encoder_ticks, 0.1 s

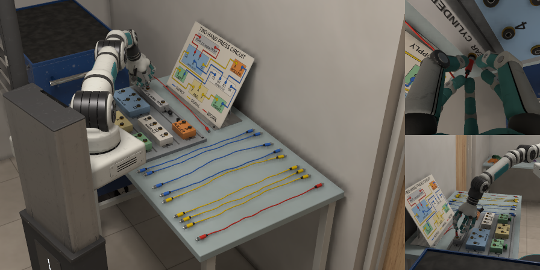R joints -44 82 30 -15 49 -25, 687 547 98, 37 9 -92, 18 97 17, 28, tips 0 -22 147, 21 -7 146, 13 18 147, -16 13 144, -25 2 145. Torso joints 793. Base. Camera -755 -1280 1346, 58 59 -55, 71 -70 0
1543,2984,2388,1878,2605,1759,28,0,-22,147,21,-7,146,13,18,147,-16,13,144,-25,2,145,793,0,0,2048

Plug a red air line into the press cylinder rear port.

1542,2986,2388,1878,2606,1759,28,0,-22,147,21,-7,147,13,18,147,-15,16,146,-23,2,146,793,0,0,2048
